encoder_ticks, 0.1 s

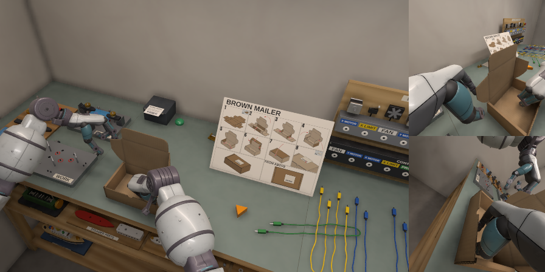R joints 78 29 -59 88 68 -60 -37, 797 -5 23, 25 -3 -97, 19 98 2, 18, tips 21 33 152, 22 87 155, 9 54 89. L joints 68 20 -7 77 59 -83 -7, 876 203 142, -9 -45 -89, -90 41 -12, 23, tips 21 -28 153, 23 -89 155, 8 -54 93. Torso joints 472. Base. Camera 195 -451 1009, 69 26 -68, 38 -92 3
2938,2383,1375,3053,2826,1366,1622,18,21,33,152,22,87,155,9,54,89,2818,2277,1967,2928,2715,1104,1971,23,21,-28,153,23,-89,155,8,-54,93,472,0,0,2048

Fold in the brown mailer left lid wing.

2937,2380,1370,3043,2825,1363,1616,22,22,29,153,22,88,155,9,54,90,2784,2286,1976,2983,2734,1094,1967,23,22,-27,153,23,-88,155,9,-54,93,471,0,0,2048
